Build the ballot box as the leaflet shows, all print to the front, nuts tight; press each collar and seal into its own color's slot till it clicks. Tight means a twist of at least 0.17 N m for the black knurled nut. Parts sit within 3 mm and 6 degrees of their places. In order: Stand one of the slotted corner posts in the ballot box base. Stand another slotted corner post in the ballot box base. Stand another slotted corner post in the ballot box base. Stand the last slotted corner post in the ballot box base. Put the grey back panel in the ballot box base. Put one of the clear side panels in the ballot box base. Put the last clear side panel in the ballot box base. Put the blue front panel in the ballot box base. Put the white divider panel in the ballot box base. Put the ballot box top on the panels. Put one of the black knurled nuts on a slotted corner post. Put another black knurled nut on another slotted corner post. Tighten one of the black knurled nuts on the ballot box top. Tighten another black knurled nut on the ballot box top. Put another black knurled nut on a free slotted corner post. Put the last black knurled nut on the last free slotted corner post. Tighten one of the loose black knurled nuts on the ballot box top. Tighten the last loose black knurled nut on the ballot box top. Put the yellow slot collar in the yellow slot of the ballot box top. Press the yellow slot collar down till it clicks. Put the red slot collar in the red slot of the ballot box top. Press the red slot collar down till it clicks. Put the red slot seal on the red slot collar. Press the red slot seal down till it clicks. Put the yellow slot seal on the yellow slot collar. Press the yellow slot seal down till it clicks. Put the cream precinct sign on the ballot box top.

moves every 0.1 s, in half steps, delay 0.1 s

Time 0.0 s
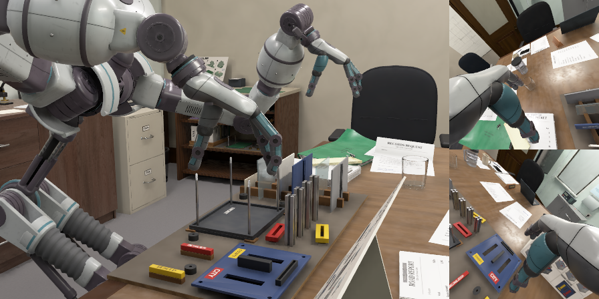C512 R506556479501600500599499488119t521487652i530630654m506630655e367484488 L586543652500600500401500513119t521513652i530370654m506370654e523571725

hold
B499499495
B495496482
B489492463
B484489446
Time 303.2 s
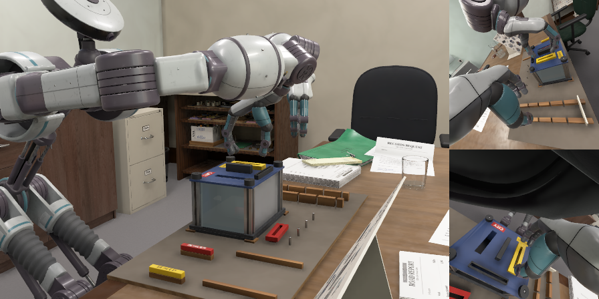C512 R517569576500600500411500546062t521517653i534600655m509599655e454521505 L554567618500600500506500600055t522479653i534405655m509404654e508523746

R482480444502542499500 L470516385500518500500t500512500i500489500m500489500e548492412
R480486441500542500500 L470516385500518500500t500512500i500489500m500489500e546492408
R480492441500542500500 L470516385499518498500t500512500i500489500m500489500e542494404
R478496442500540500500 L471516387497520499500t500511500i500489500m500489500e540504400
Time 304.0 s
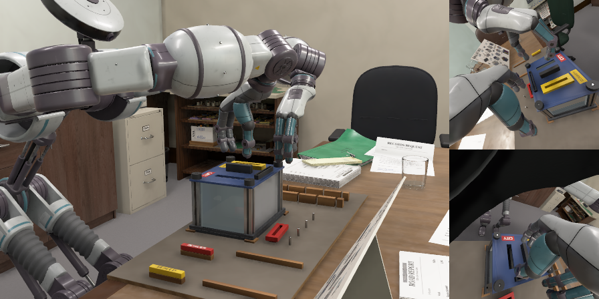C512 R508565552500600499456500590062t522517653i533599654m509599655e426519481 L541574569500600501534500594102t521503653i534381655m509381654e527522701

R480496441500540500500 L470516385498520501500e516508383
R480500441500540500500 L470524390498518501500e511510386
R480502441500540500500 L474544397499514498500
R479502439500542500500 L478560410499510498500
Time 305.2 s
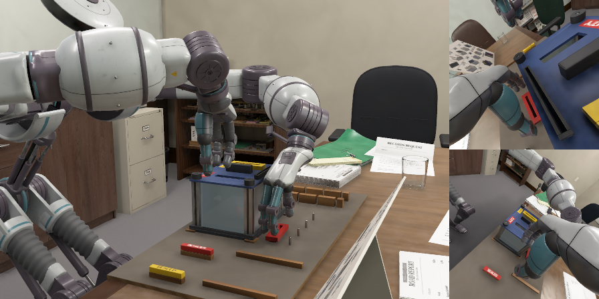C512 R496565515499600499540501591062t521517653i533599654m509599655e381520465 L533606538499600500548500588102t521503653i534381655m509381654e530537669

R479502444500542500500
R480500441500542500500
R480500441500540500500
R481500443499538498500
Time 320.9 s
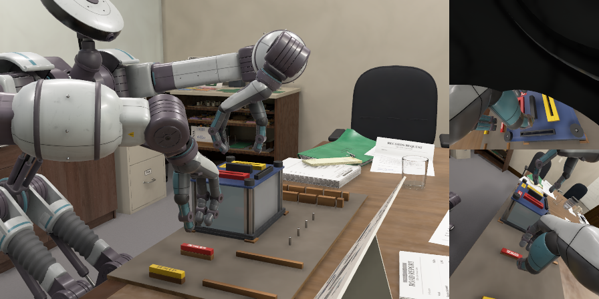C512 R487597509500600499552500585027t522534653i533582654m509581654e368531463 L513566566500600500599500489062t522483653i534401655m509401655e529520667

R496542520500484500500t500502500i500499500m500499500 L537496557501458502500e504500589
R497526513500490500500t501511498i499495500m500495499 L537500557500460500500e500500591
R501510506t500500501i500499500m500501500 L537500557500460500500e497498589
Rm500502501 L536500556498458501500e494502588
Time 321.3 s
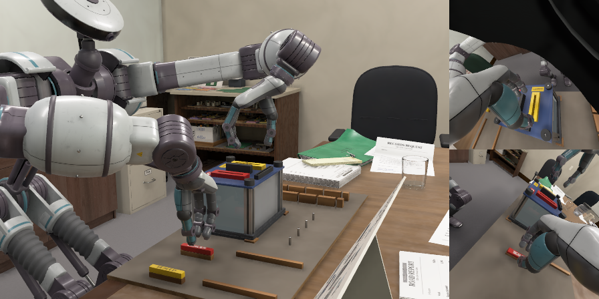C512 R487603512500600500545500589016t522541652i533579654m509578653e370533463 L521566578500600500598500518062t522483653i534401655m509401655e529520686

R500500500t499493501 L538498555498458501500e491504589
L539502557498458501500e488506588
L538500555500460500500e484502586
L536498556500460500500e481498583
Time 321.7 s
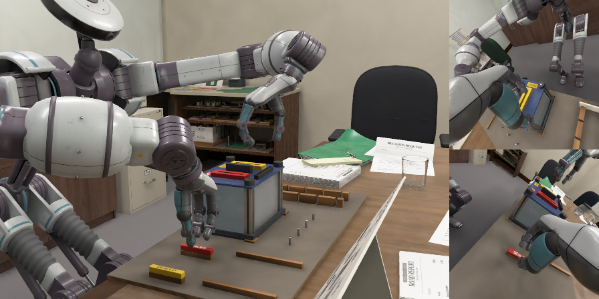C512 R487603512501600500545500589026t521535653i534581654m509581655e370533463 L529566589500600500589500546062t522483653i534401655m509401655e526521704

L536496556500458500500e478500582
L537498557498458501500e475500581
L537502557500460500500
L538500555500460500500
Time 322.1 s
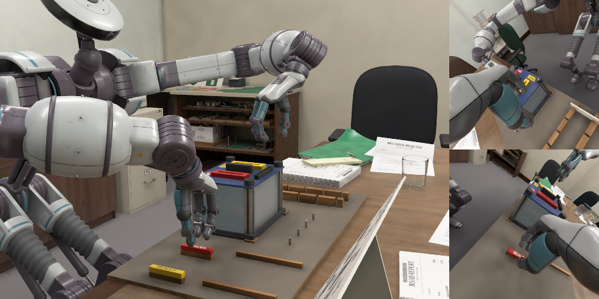C512 R487603512501600500545500589026t521535653i534581654m509581655e370533463 L536565600500600500572500570062t522483653i534401655m509401655e522521720

L538498555499458498500
L536498556499458498500e466500572
L536498556499458498500e465498569
L536498556500460500500e465500564
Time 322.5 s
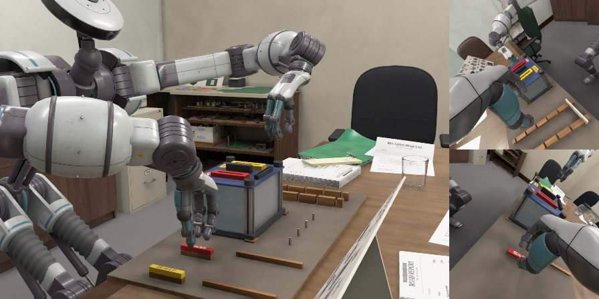C512 R487603512501600500545500589026t521535653i534581654m509581655e370532463 L544565611500600500548500587062t522483653i534401655m509401655e515521734

L537502557500460500500e464502562
L538500555500458500500
L538496555499458498500
L535498554499460498500
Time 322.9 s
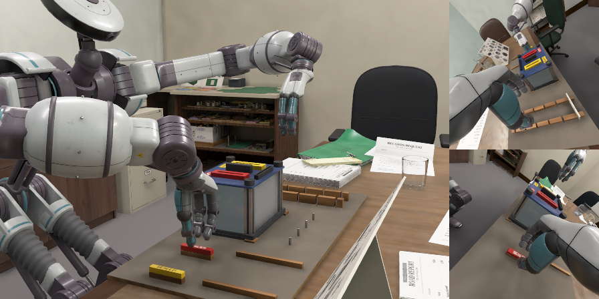C512 R487603512501600500545500589026t521535653i534581654m509581655e370533463 L550565621500600500524500597062t522483653i534401655m509401655e510521743

L531498549499466498500
L527500540500470500500
L520500526500480500500
L512500516500488500500
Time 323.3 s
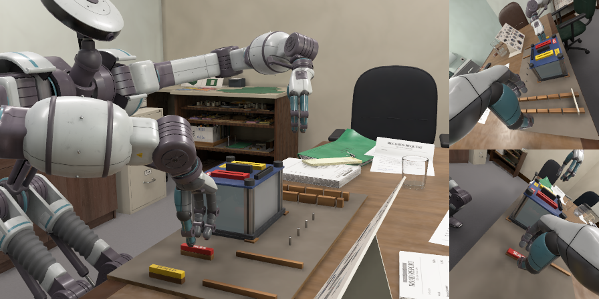C512 R487603512501600500545500589026t521535653i534581654m509581655e370533463 L557565631500600500500500600062t522483653i534401655m509401655e503523753

L505500506500494500500
hold
hold
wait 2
R500504500500498500500
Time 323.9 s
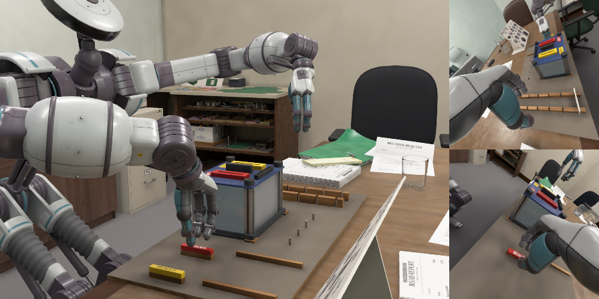C512 R487603512500600500545500589026t521535653i534581654m509581655e370533463 L557565632500600500497500600062t522483653i534401655m509401655e502523754

R500510500500496500500
R500520500
R500526500
R500524500
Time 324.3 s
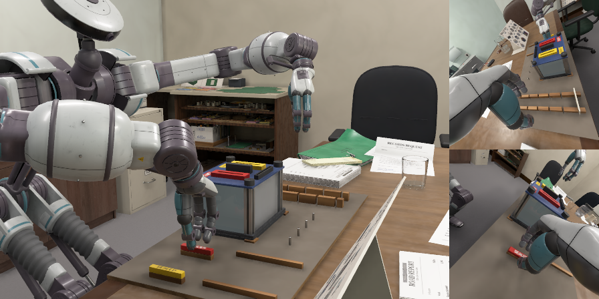C512 R487607512500600500544500590026t521535653i534581654m509581655e371535463 L557565632500600500497500600062t522483653i534401655m509401655e502523754

R500518500
hold
hold
hold
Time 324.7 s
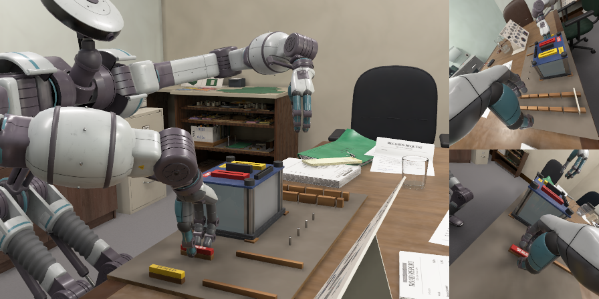C512 R487609512500600500544500590026t521535653i534581654m509581655e371535463 L557565632500600500497500600062t522483653i534401655m509401655e502523754

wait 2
Rt500503501i500498501m500496500
Rt500505501i500497501m500494500
Rt500505500i500496500
Rt500507500i500493500m500494500
Rt500506500i500494500m500494500
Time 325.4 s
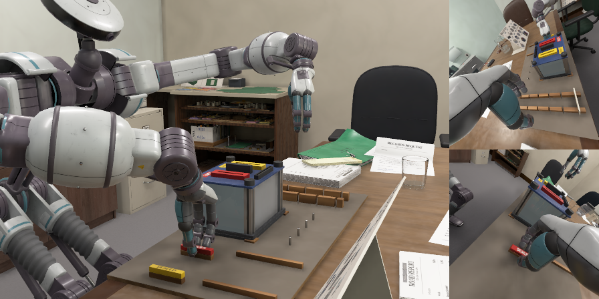C512 R487609512500600500544500590017t521539654i534577655m509576655e371535463 L557565632500600500497500600062t522483653i534401655m509401655e502523754

Rt500505500i500494500m500494500
Rt500502499i500498499m500498499
Rt500506498i499497499m500498498
R500502500t501510497i499496499m499496498
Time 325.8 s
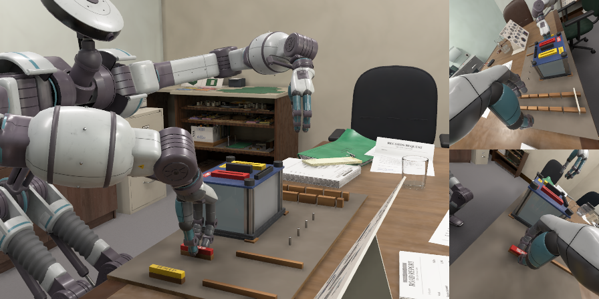C512 R487609512501600500544500590011t521541654i534573655m509572655e371535463 L557565632500600500497500600062t522483653i534401655m509401655e502523754

Ri499496499m499496498
Rt501510497i499495498m499495498
hold
hold
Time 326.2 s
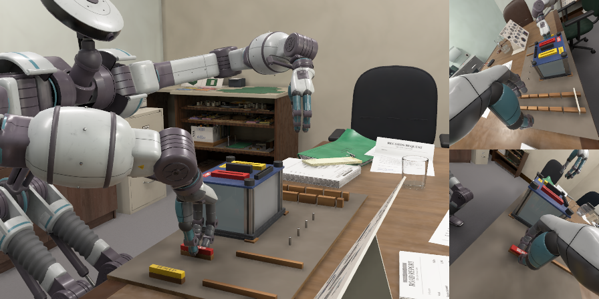C512 R487609512500600500544500590010t521543653i534573655m509572655e371535463 L557565632500600500497500600062t522483653i534401655m509401655e502523754

hold
R500484500
R500466500e496484500
R500440500502500499500e491476500
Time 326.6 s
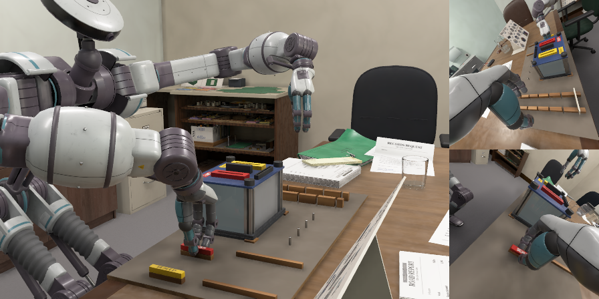C512 R487607512501600500544500590010t521543653i534573655m509572655e371534463 L557565632500600500497500600062t522483653i534401655m509401655e502523754

R502422504505500497500e491476500 Le500492500
R511408522508500498500e503478501
R521406543508500498500e514474502
R533414566510500497500e533472504
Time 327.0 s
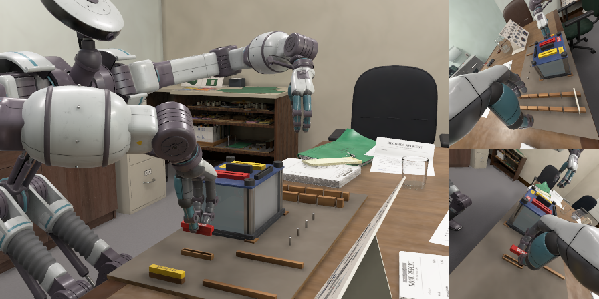C512 R487594514502600503544497590010t521543653i534573655m509572655e370531463 L557565632500600500497500600062t522483653i534401655m509401655e502523754

R537424580510500497500
R539436588510500497500 L501502502
R541438591509502496500e553482507
R541444593509502496500e554476511
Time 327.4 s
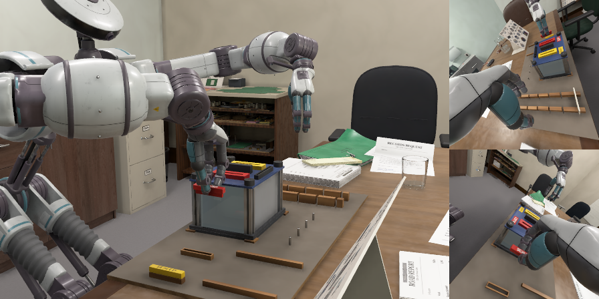C512 R495576531504599510544490589010t521543653i534573655m509572655e381525464 L557565632500600500497500600062t522483653i534401655m509401655e502523754

R541452591510500497500e556476510
R538472582509500496500e554484514
R528504566507500496500e542504508
R519516539507500496500e525506506
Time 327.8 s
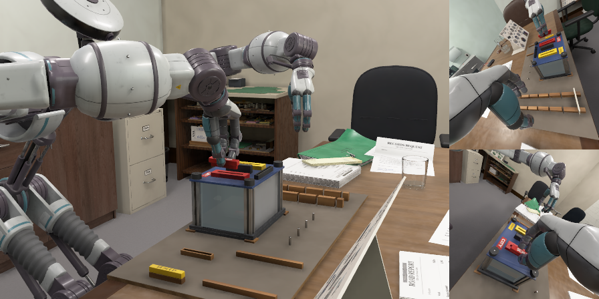C512 R503568549506599515544484588010t521543653i534573655m509572655e392521467 L557565632500600500497500600062t522483653i534401655m509401655e502523754

R506524517e509516500
R501514502e499512498
R497510499e496510497
Re498498501
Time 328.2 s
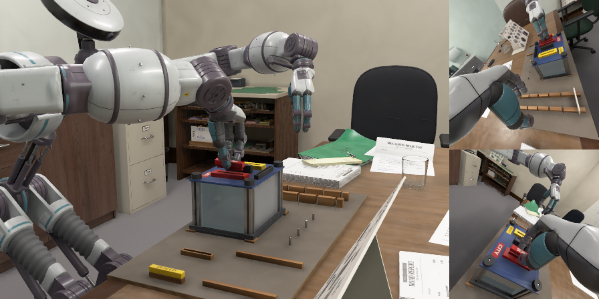C512 R505571553506598517544481588010t521543653i534573655m509572655e393523467 L557565632500600500497500600062t522483653i534401655m509401655e502523754

Le500498500
hold
hold
hold
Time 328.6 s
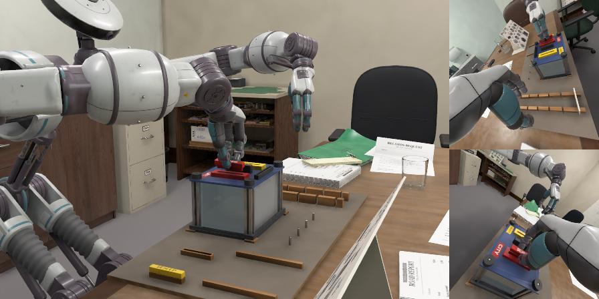C512 R504572553507598518544481588010t521543653i534573655m509572655e393524467 L557565632500600500497500600062t522483653i534401655m509401655e502523754

hold
Rt501509498m500495498
Ri500496499
hold
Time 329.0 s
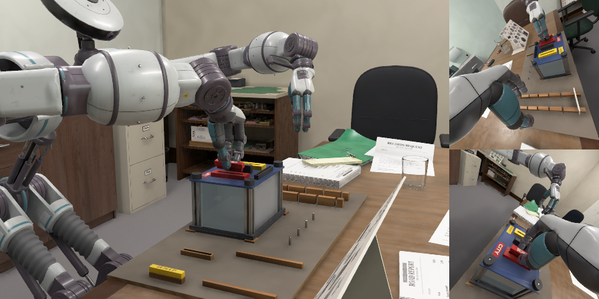C512 R505571553507598518543481588010t521542653i534573655m509572655e393524467 L557565632500600500497500600062t522483653i534401655m509401655e502523754

hold
Ri499496499
Rm500496498
hold
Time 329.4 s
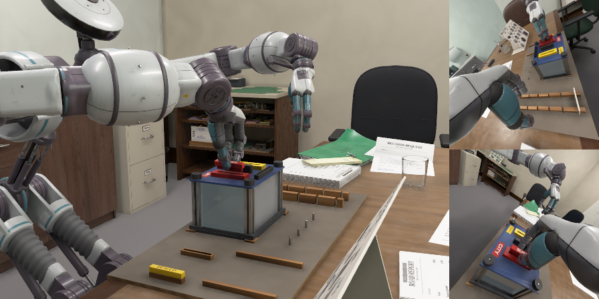C512 R505571553507598518543481588010t521543654i534573655m509572655e393524467 L557565632500600500497500600062t522483653i534401655m509401655e502523754

hold
hold
R500502500500498500500
R502506499502496499500
R502508499
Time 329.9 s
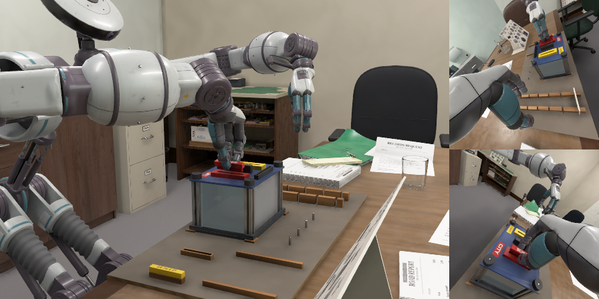C512 R505572553507598518542481589010t521543654i534573655m509573655e394524467 L557565632500600500497500600062t522483653i534401655m509401655e502523754

R500506500500498500500
R500504500
R500504500
R499504498
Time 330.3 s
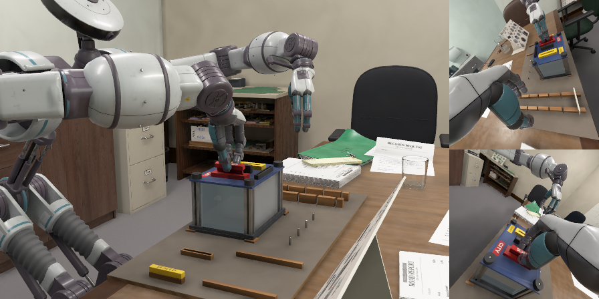C512 R505573553507598518541481589010t521543654i534573655m509573655e394525467 L557565632500600500497500600062t522483653i534401655m509401655e502523754

hold
R498502496
hold
R503502501493500504500
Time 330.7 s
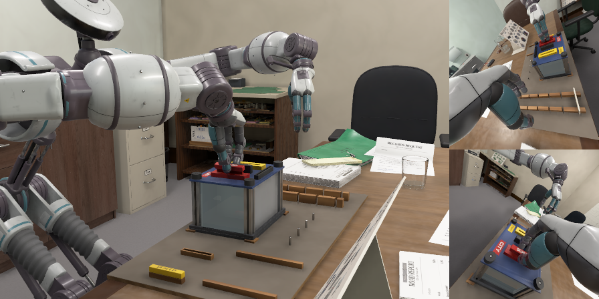C512 R505573552507598518542481589010t521543654i534573655m509573655e393525467 L557565632500600500497500600062t522483653i534401655m509401655e502523754

R505502506486500507500e525466510
R505504511478500509500
R505506511476500510500
R502506508483500506500
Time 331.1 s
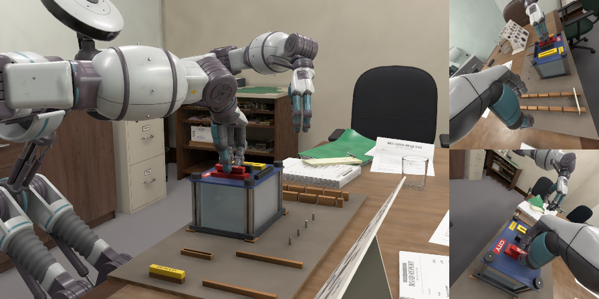C512 R505575554501600505542495590010t522543654i534573655m509573655e400518469 L557565632500600500497500600062t522483653i534401655m509401655e502523754

hold
hold
hold
hold
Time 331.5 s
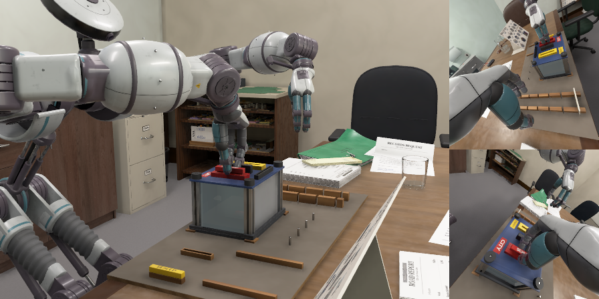C512 R505575554500600502542498591010t522543654i534573655m509573655e401517470 L557565632500600500497500600062t522483653i534401655m509401655e502523754

hold
hold
Rt501507498i499497499m500497498
Rt500502500i500499500m500499500
Rt500499500i500501500m500501500
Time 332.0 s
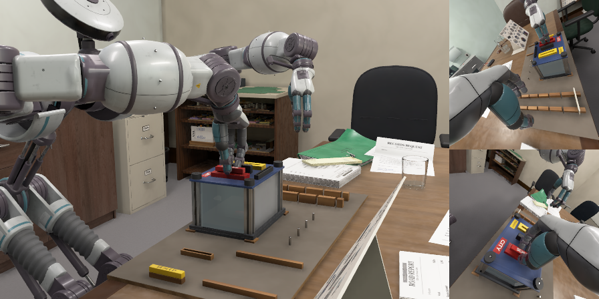C512 R505575554500600502542498591010t522543654i534573655m510573654e401517470 L557565632500600500497500600062t522483653i534401655m509401655e502523754

hold
Rt500499500i500501500m500501500
Ri500501500m500501500
Rt500497500i500503500m500503500
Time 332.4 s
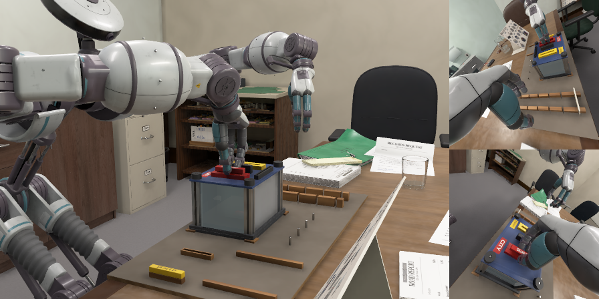C512 R505575554500600502542498591013t521541654i534575655m510574655e401517470 L557565632500600500497500600062t522483653i534401655m509401655e502523754

Rt500496500i500504500m500504500
Rm500503500
Rt500499500i500501500
R500498500
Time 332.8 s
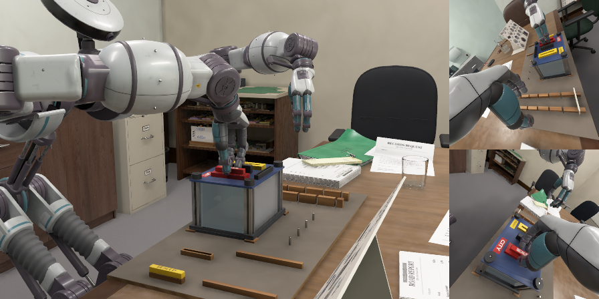C512 R505575554500600502542498591021t521537654i534579655m510578655e401517470 L557565632500600500497500600062t522483653i534401655m509401655e502523754

R501488502497502499500t500501499
R499480503496504500500i500499499
R499478503m499500500
R500486500497502499500
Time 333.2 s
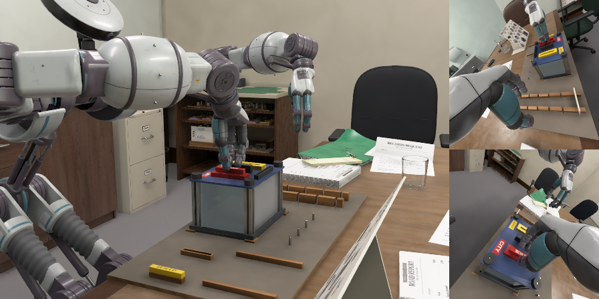C512 R505572554500600501544499590019t521538653i534578655m510578655e401516470 L557565632500600500497500600062t522483653i534401655m509401655e502523754

R500494500
R500498500
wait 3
Rt500502500i500498500m500496499
Rt500504500i500496500m500494499
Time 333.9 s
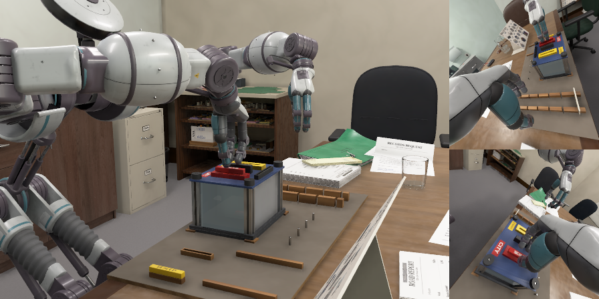C512 R505571554501600500544500590019t521538653i534577654m509578655e400514470 L557565632500600500497500600062t522483653i534401655m509401655e502523754

hold
Rt500504500i500496500m500496500
Rt500503500i500496500m500496500
Rt500503500i500496500m500496500
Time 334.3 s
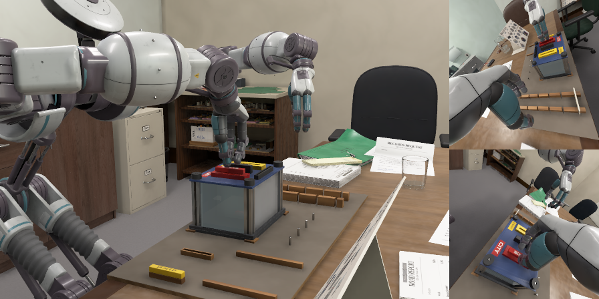C512 R505571554501600500544500590009t522543653i534573654m509572654e400514470 L557565632500600500497500600062t522483653i534401655m509401655e502523754

Rt500503500i500496500m500496500
Rt500504500i500496500m500496500
Rt500504500i500495500m500496500
Rt500504500
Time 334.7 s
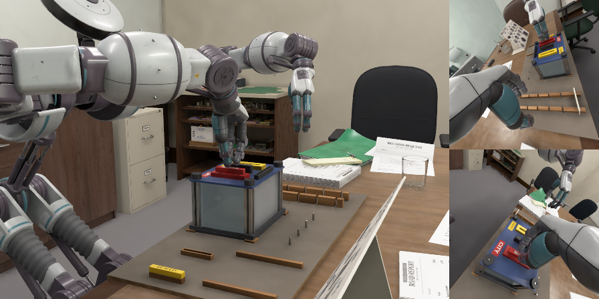C512 R505571554501600500544500590000t522547653i534568655m509567654e400514470 L557565632500600500497500600062t522483653i534401655m509401655e502523754

R500502500t500504500
R500508500t500501500
R500512500t500504498i499497499m500498499
R500512500t500508497i498495498m500495498
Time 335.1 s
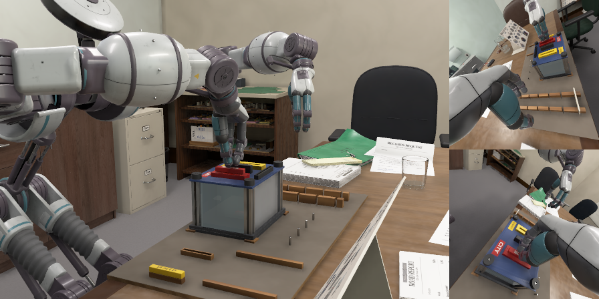C512 R505572554501600500544500590000t522550653i534565655m509565654e401515470 L557565632500600500497500600062t522483653i534401655m509401655e502523754

R500510500t501510497i498494498m500495498e501494502
R500510500t501509497e501494502
R499510498e500500500
Rt500504499i500498499m500499500
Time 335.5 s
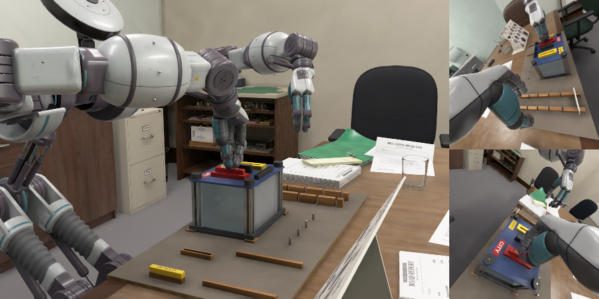C512 R505573554501600500544500590000t522551652i533563654m509563653e401514471 L557565632500600500497500600062t522483653i534401655m509401655e502523754

Rt500503499
hold
Rt500504499
Rt501505498m500498500
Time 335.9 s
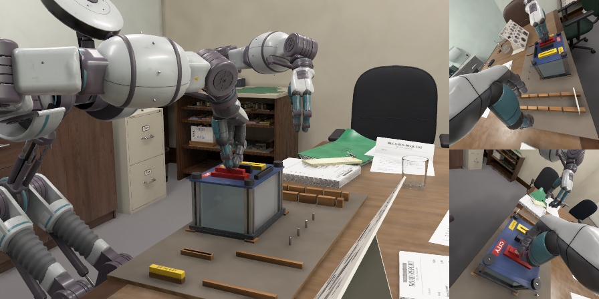C512 R505573554502600500544499590000t522551652i534564654m509563653e400514470 L557565632500600500497500600062t522483653i534401655m509401655e502523754

Rt501506498i499497499
R499508498
R499496498t500501499i500502500m500503500
R497482495t500491500i500510500m501512501
R490468476t500484501i500513501m501513501
R479466452i500515500m500515501
R466492427e439512481
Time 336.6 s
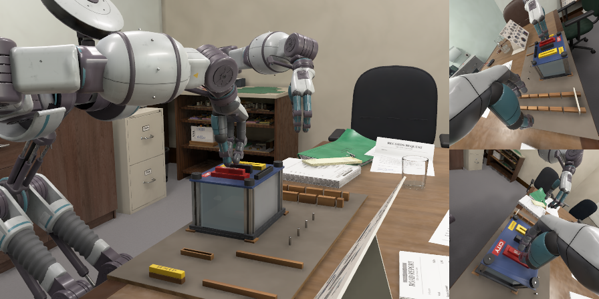C512 R504569551501600500544500590013t522541653i533574655m510574654e397514469 L558565632500600500497500600062t522483653i534401655m509401655e502523754

R458524414i500505500e429522479
R457548408e428530480
R457554408e431536483
R458554409e435536485
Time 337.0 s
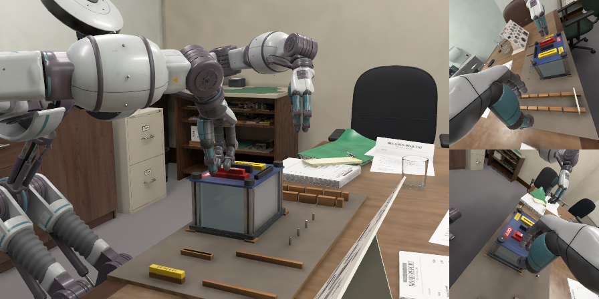C512 R496574534502600500544499590026t522535653i534581655m509581654e382520465 L557565632500600500497500600062t522483653i534401655m509401655e502523754

R457554412e437532489
R458554411e443530492
R458556409e444528494
R458554409e445526496
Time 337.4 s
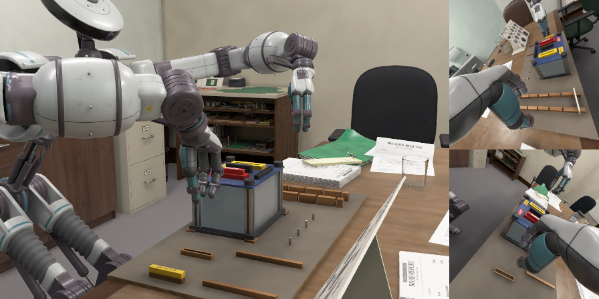C512 R488585516501600500544499590026t522535653i534581655m509581654e369527463 L557565632500600500497500600062t522483653i534401655m509401655e502523754

R459554411e450524498
R459554413e453524499
R460552415e458518501 L500500500
R465546424499502503500
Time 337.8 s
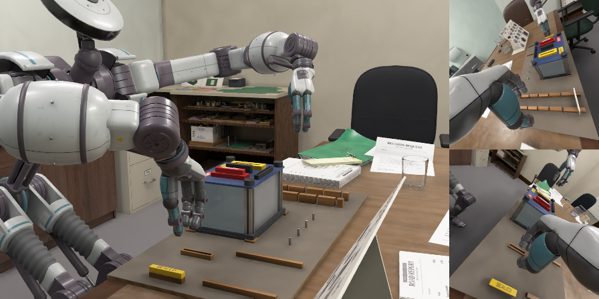C512 R479596498501600500544499590026t522535653i534581655m509581654e359532463 L557565632500600500497500600062t522483653i534401655m509401655e502523754

R472536438
R480528459
R489516474
R495506489
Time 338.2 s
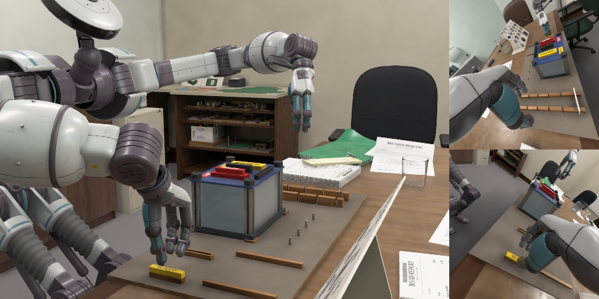C512 R474603486501600500545500589026t522535653i534581655m509581654e355534463 L557565632500600500497500600062t522483653i534401655m509401655e502522754

hold
hold
hold
hold
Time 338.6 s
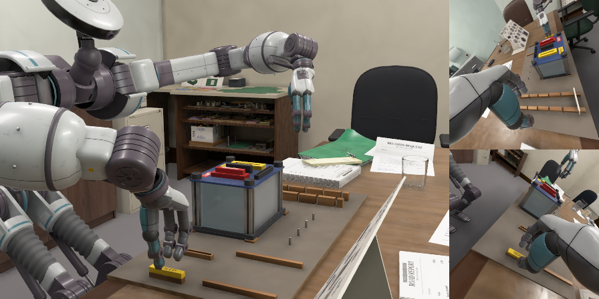C512 R473603485500600500545500589026t522535653i534581655m509581654e355534463 L557565632500600500497500600062t522483653i534401655m509401655e502522754

R500504500
R500510500501498497500
R500520500
R500526500
R500526500
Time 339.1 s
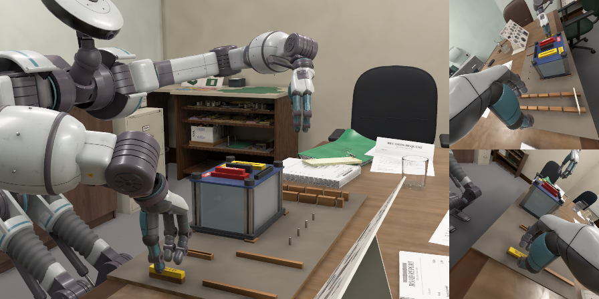C512 R473606485501600500544499590026t522535653i534581655m509581654e355535463 L557565632500600500497500600062t522483653i534401655m509401655e502522754

R500520500
hold
R500502500
R500500500
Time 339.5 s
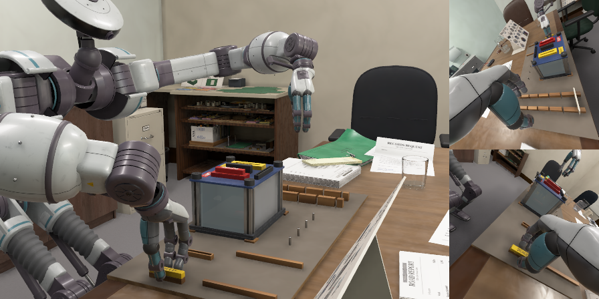C512 R473609485501600500544499590026t522535653i534581655m509581654e355536463 L557565632500600500497500600062t522483653i534401655m509401655e502522754

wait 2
Rt500504500i500497500m500497500
Rt500506500i500495500m500495500
Ri500495500
Rt499505500i500495500m500495500
